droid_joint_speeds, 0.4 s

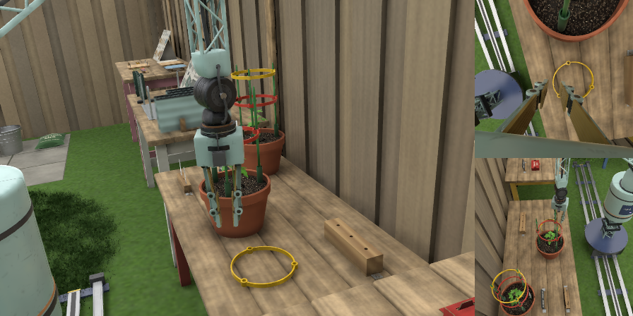R joints 80 51 128 3 1 117, 130 -575 161, 0 1 -100, -35 -94 0, 32. Torso joints 149. Base. Camera -845 -318 699, 90 -28 -35, -32 -94 -8

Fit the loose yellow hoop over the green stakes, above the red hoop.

[0.01, 0.30, -0.08, -0.07, -0.22, 0.29, 0.85, 0.000, 0.000, 0.000, 0.000]
